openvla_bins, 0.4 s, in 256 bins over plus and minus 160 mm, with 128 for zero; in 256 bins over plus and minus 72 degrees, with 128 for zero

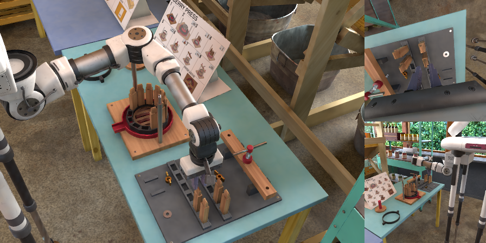R 50 180 1187, -2 69 73, -90 30 -31, 19. Base. Camera 1135, 3 -69 -73

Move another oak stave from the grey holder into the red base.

128 131 130 128 128 128 45 128 128 128
